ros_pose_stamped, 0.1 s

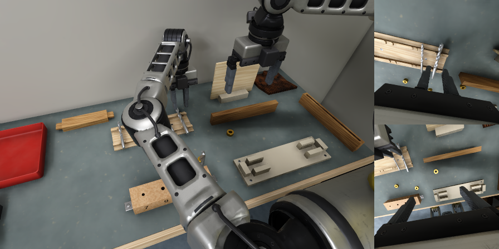R 403 10 237, 0 0 -100, 0 -100 0, 110. L 547 149 79, -21 0 -98, 0 -100 0, 28. Base. Camera 31 323 577, 63 -24 -74, -34 -94 3
right_pose: {position: {x: 0.4032, y: 0.0095, z: 0.2369}, orientation: {x: -1.000, y: 0.000, z: 0.000, w: 0.000}}
right_gripper: {position: 0.1100}
left_pose: {position: {x: 0.5472, y: 0.1487, z: 0.0790}, orientation: {x: 0.995, y: -0.002, z: -0.105, w: 0.002}}
left_gripper: {position: 0.0279}
base: {forward: 0.0000, left: 0.0000, turn_left: 0.000}

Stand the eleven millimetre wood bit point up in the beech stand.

right_pose: {position: {x: 0.4034, y: 0.0096, z: 0.2368}, orientation: {x: -1.000, y: 0.000, z: 0.000, w: 0.000}}
left_pose: {position: {x: 0.5421, y: 0.1483, z: 0.0560}, orientation: {x: 0.994, y: -0.002, z: -0.105, w: 0.002}}
base: {forward: -0.0002, left: 0.0000, turn_left: 0.000}
